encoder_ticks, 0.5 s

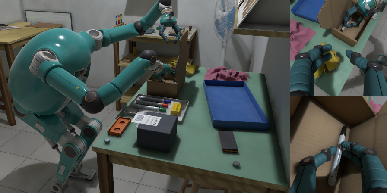R joints 98 45 -34 93 72 -74 30, 650 10 24, 36 61 -70, 75 26 61, 10, tips 0 -13 144, 12 13 146, -12 17 147. L joints 108 80 -29 93 108 -89 76, 589 214 186, 32 -56 -77, -87 -50 0, 30, tips 0 24 146, 12 -23 147, -12 -23 147. Torso joints 242. Base. Camera 894 -1217 548, -27 86 -43, 95 30 1
3165,2557,1667,3111,2870,1208,2389,10,0,-13,144,12,13,146,-12,17,147,3277,2954,1723,3102,3274,1034,2915,30,0,24,146,12,-23,147,-12,-23,147,242,0,0,2048

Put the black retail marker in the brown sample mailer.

3165,2557,1666,3111,2870,1208,2389,34,0,-30,146,12,21,146,-12,22,146,3277,2954,1723,3101,3274,1034,2915,31,0,24,146,12,-23,147,-12,-23,147,242,0,0,2048
